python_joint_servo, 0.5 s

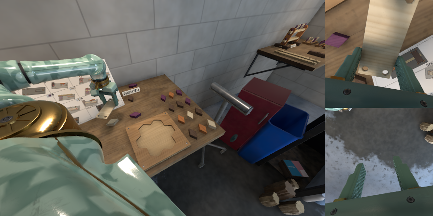R joints 117 83 -120 118 -122 97 -86, 373 -417 146, 0 0 -100, 100 0 0, 48. L joints 92 108 -98 111 114 -94 63, 272 559 128, -1 1 -100, -52 85 1, 57. Torso joints 356. Base. Camera 122 52 554, 52 46 -72, 67 -75 0
right.servo_j([2.045, 1.457, -2.103, 2.055, -2.127, 1.689, -1.492])
right.gripper.move(0.048)
left.servo_j([1.607, 1.888, -1.717, 1.946, 1.996, -1.637, 1.101])
left.gripper.move(0.057)
torso.move(0.356)
base.move(0.000, 0.000, 0.000)

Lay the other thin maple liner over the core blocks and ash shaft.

right.servo_j([2.046, 1.460, -2.102, 2.060, -2.130, 1.691, -1.491])
left.servo_j([1.607, 1.893, -1.719, 1.947, 1.994, -1.632, 1.096])
left.gripper.move(0.047)
base.move(-0.069, 0.022, 0.152)
